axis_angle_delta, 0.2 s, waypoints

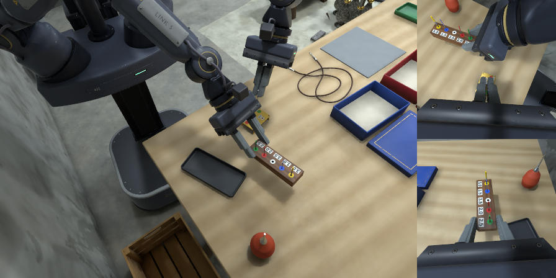R 584 226 77, 67 22 -71, 31 -95 0, 40. L 472 298 125, 29 -44 -85, -84 -55 1, 3. Camera 877 25 625, -55 17 -82, 43 89 -11

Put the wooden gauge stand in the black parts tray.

right position: -6.9 -3.4 1.5; rotation: -0.01 0.05 1.00 3.7; gripper: 3.0
left position: 2.3 -4.0 2.9; rotation: 0.05 -0.03 -1.00 5.5; gripper: 0.6
